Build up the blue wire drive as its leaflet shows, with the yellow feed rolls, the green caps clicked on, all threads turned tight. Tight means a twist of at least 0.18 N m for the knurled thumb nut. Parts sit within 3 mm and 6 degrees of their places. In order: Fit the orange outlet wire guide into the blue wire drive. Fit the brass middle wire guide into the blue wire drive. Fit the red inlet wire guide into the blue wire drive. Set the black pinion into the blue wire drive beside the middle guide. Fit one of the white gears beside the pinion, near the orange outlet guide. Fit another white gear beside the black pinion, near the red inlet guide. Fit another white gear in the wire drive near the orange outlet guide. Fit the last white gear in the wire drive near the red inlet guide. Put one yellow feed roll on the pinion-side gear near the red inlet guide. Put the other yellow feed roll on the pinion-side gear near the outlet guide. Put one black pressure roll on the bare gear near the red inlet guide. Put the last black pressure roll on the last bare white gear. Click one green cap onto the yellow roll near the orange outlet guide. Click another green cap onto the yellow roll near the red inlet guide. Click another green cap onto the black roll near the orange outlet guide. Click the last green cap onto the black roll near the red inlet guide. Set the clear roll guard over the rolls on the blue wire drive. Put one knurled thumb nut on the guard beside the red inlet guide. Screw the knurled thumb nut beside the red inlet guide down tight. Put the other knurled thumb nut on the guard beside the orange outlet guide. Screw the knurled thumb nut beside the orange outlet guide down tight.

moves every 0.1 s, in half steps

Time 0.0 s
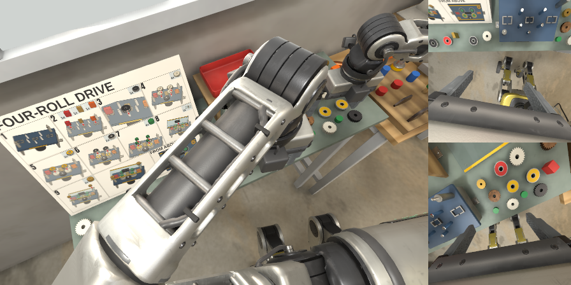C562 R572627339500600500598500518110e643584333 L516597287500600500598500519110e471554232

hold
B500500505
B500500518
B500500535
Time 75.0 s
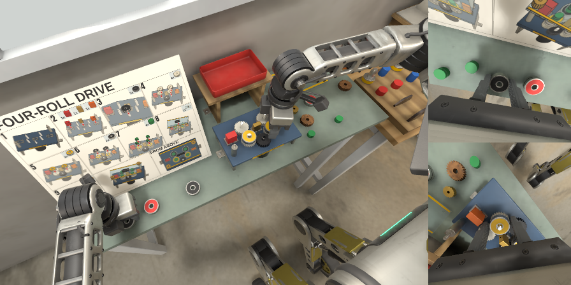C562 R535639332500600500491500400047e606585347 L437657273500600500591500541039e458600204

R500496500 L502494502
R500488500 L504484502
R502474500500502500500 L515470511
R504458500 L534458525
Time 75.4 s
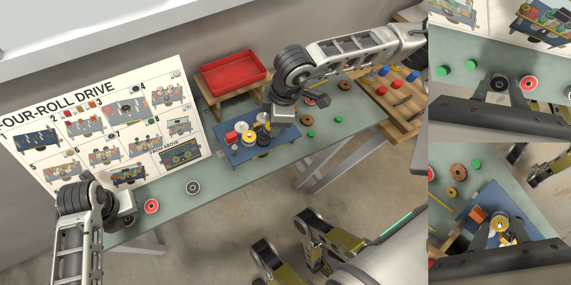C562 R535636332500600500491500400047e606583347 L438654274500600500591500542039e458599204

R516452503500508500500 L554454543e495482532
R534458505500518500500 L571458557e494476542
R553474509500530500495 L581464564
R575496511500542500500 L585468564
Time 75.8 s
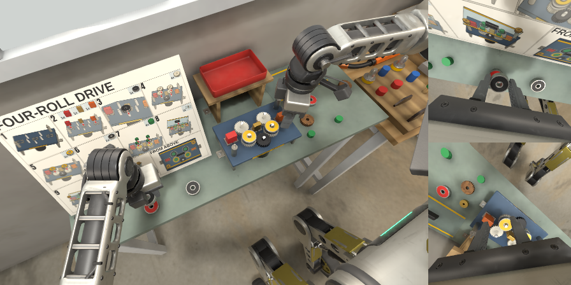C562 R544628334500600500473500404042e613579347 L455644287500600500591500541039e457595213

R587516514500548500494 L584470566500500500500
R591532514500548500500 L584470566
R585546514500546500500 L584470566
R577558511498544498500e578522499 L582470566
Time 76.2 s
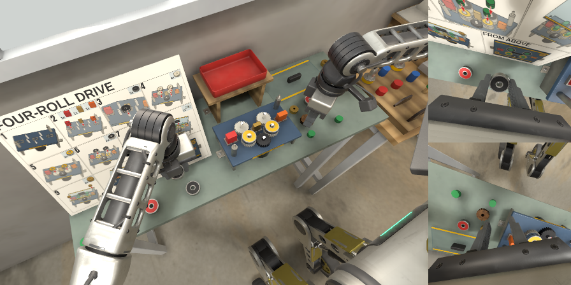C562 R563636337499600500441500419039e632582349 L473637301499600500591501541039e457592229

R565562510498536498497 L583470564e519474580
R549560509500526500500 L584470566e525470579
R532548505500518500500 L584472566
R516532501 L584476566
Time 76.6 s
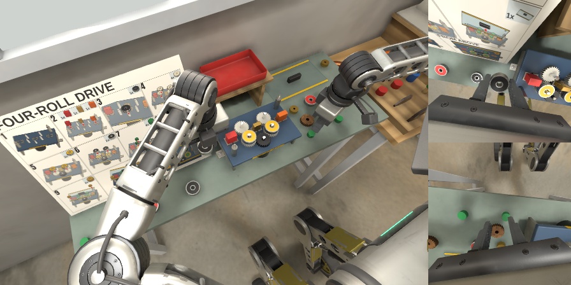C562 R572647338500600500428500431036e644587349 L489632314499600500591501541039e463586248

R506516501500504500500 L584480566
R502506500 L584486566
R502502500 L579496561e552490571
L567506554e549492559
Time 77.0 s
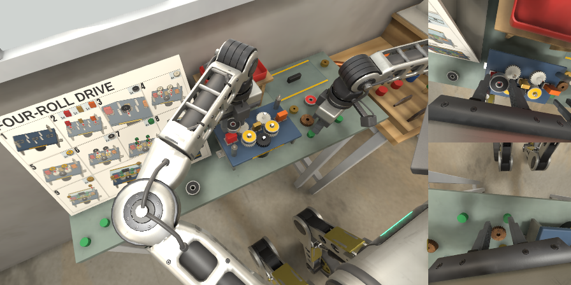C562 R573649338500600500426500432036e645589349 L508629328500600499591501541039e474583265

R500500500 L549510539
L524512518
L507510507
L502504502
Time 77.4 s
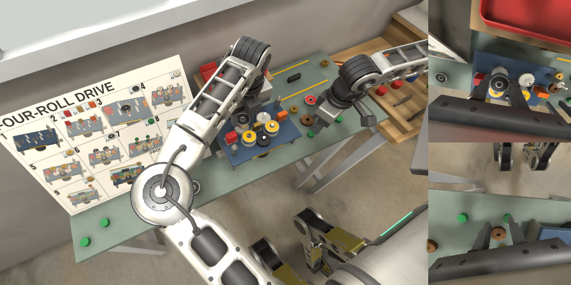C562 R573649338500600500426500432036e645589349 L514632334500600500591500542039e479584271

hold
L500500500
hold
L500500500
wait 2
L500502500
L500506500
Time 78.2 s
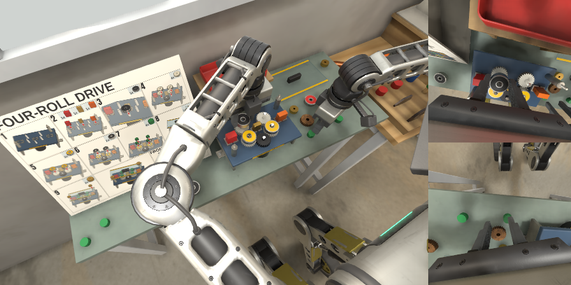C562 R573649338500600500426500432036e645589349 L514632334500600500591500541039e479584272

L500512500
L500514500
L500516500
L500518500
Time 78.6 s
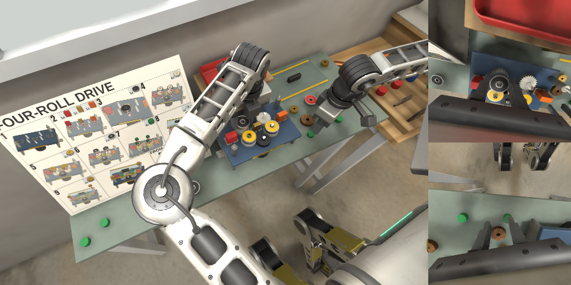C562 R573649338500600500426500432036e645589349 L514636334500600500591500541039e479586272

L500518500
L500516500
L500512500
L500508500
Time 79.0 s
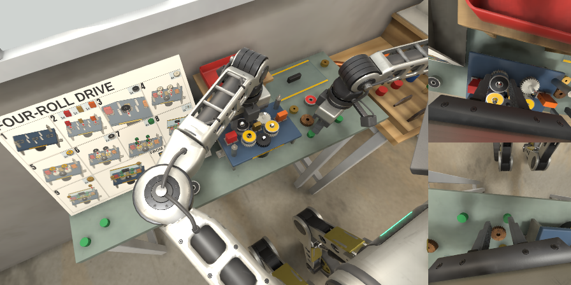C562 R573649338500600500426500432036e645589349 L514639334500600500591500541039e478587272

L500504500
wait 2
L500502500500500500510
L500502500500500500508
hold
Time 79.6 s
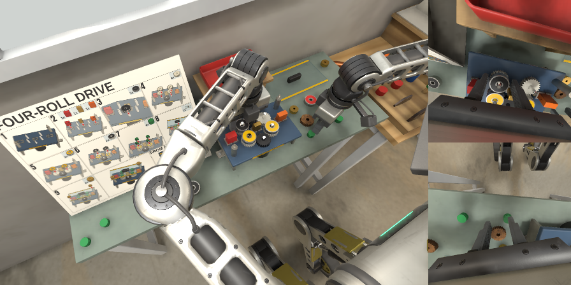C562 R573649338500600500426500432036e645589349 L515639334500600500591500541049e478588272

hold
L500494500
L500484498
L495468493
